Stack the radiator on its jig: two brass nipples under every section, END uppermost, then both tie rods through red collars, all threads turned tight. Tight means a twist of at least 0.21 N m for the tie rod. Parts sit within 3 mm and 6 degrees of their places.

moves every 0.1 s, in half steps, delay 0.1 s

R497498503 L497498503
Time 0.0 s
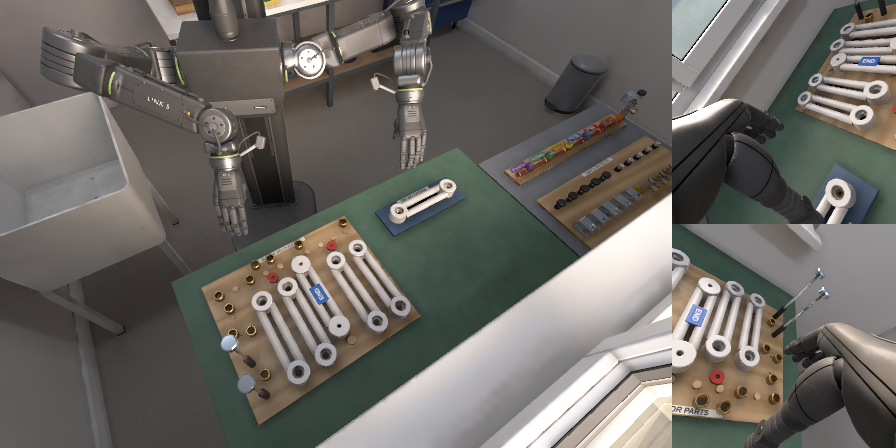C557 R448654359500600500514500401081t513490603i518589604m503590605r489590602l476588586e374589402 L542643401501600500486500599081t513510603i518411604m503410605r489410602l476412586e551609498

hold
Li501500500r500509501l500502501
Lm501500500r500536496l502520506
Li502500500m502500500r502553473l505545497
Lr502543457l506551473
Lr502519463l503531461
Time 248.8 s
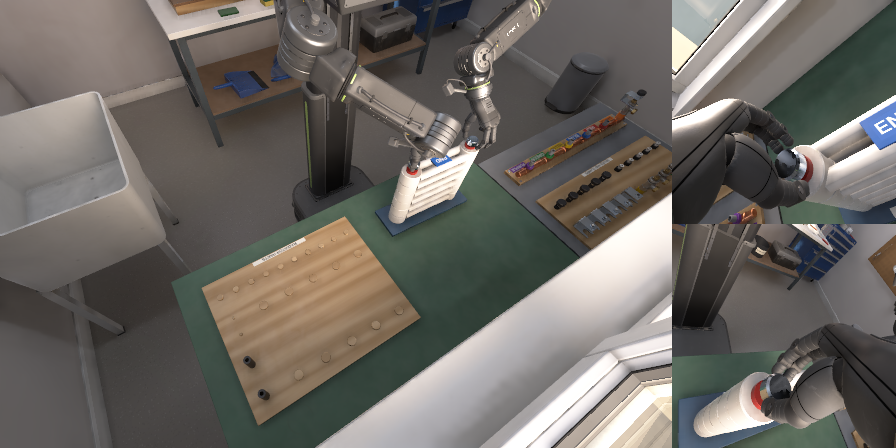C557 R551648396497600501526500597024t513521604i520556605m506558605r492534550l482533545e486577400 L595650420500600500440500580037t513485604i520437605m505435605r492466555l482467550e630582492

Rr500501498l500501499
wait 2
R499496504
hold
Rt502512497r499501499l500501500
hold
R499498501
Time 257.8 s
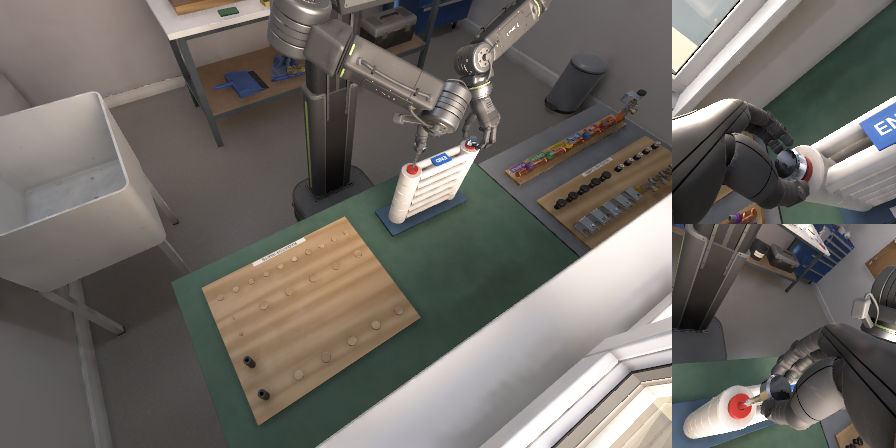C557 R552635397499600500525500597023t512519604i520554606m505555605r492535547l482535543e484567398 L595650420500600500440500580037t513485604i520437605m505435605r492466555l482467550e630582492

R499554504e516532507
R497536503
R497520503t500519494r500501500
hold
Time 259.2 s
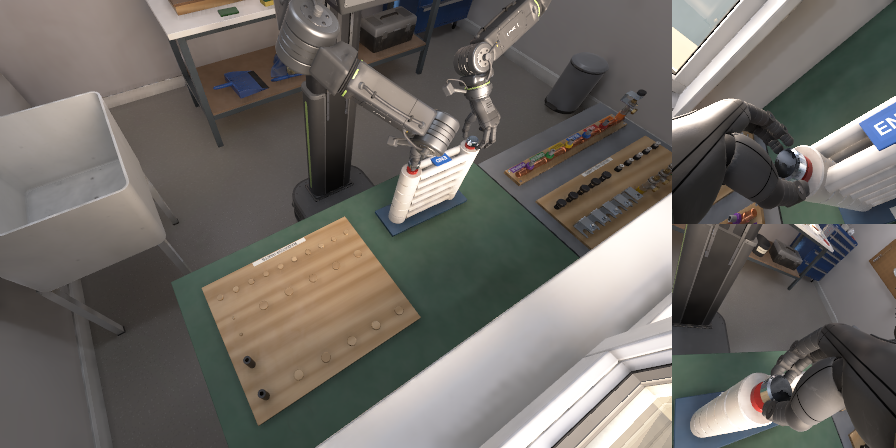C557 R552648397499600500524500597023t511519604i520553605m505555605r492536547l482535543e487573399 L595650420500600500440500580037t513485604i520437605m505435605r492466555l482467550e630581492

R499504504
R499498501
hold
hold
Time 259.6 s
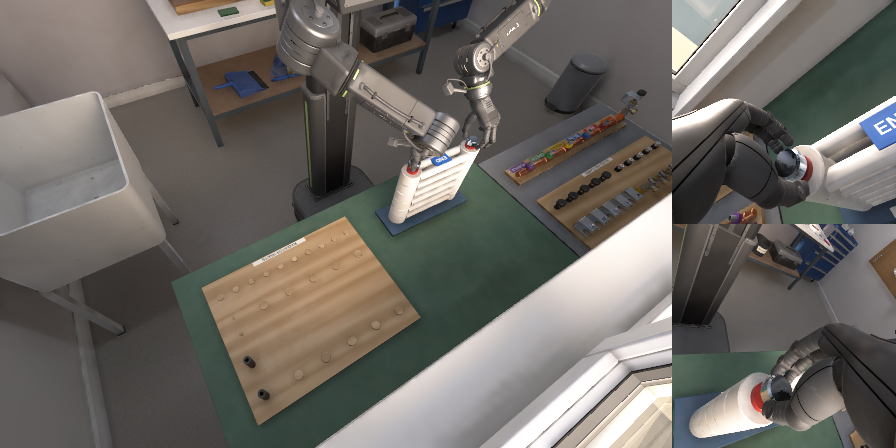C557 R552648397500600500524500597023t511519604i520553605m505555605r492536547l482535543e487574400 L595650420500600500440500580037t513485604i520437605m505435605r492466555l482467550e630581492

hold
R497498503
hold
hold
R497496503
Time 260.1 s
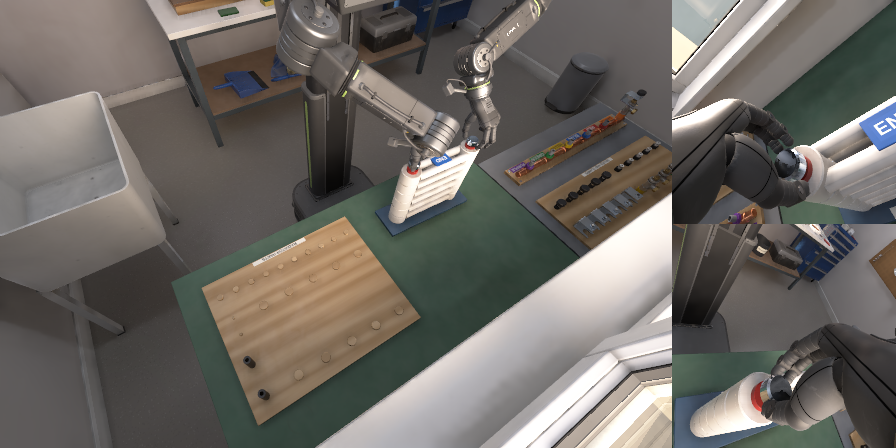C557 R552648397499600500524500597023t512519604i520553606m505555605r492536547l482535543e487574399 L595650420500600500440500580037t513485604i520437605m505435605r492466555l482467550e630582492

R499494501
R500494503500500503500
R500494503499500504500
hold
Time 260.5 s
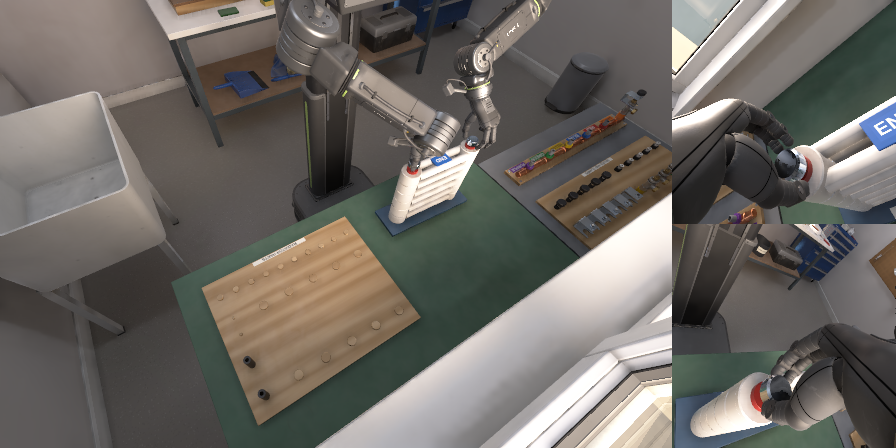C557 R552648397499600500524500597023t512519604i520553606m505555605r492536547l482535543e487574399 L595650420500600500440500580037t513485604i520437605m505435605r492466555l482467550e630581492

R500500503
R499504504
R497506503
hold
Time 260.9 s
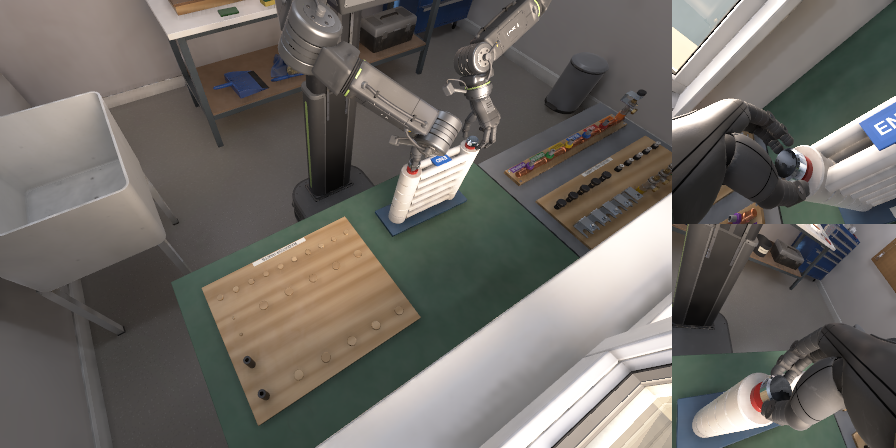C557 R552648397497600499524501597023t512519604i520553606m505555605r492536547l482535543e488573400 L595650420500600500440500580037t513485604i520437605m505435605r492466555l482467550e630581492

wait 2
R499498501
R499494501499500499500
R499492501497500497500
R497494503
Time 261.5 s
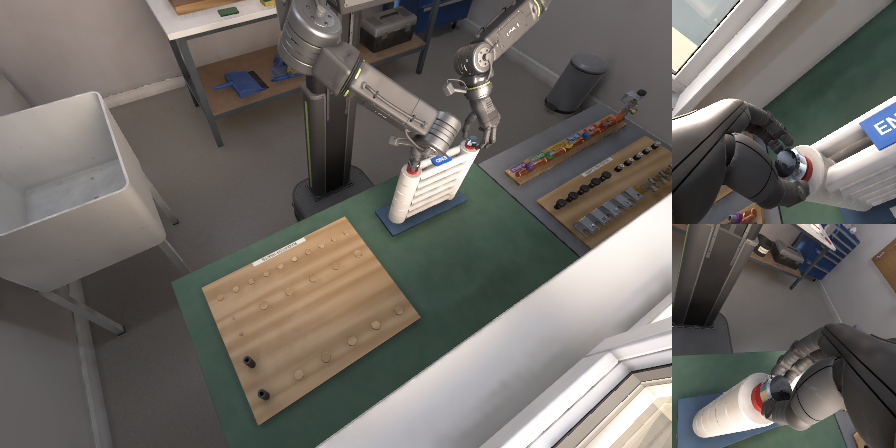C557 R552648397498600499524501597023t512519604i520553606m505555605r492536547l482535543e488574400 L595650420500600500440500580037t513485604i520437605m505435605r492466555l482467550e630582492

R496496504497500497500
R499500504
R499502504
R500504503
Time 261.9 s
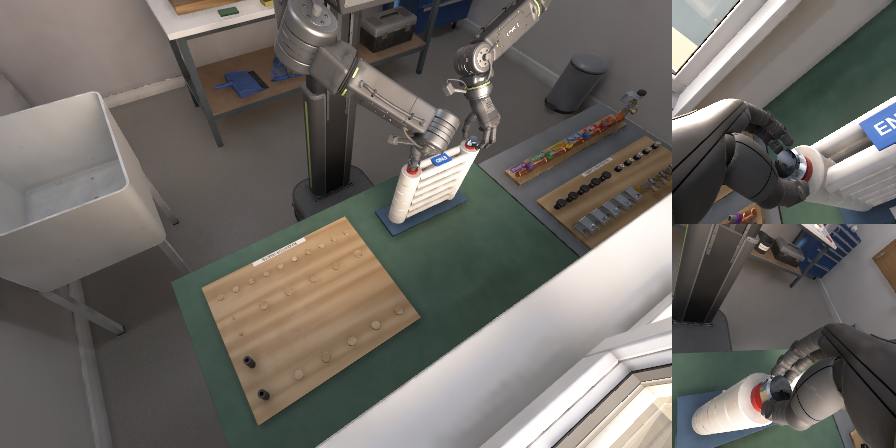C557 R552648397499600498525502597023t512519604i520553606m505555605r492536547l482535543e486573399 L595650420500600500440500580037t513485604i520437605m505435605r492466555l482467550e630581492

hold
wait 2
R499498501
R497494500
R497492500503500500500
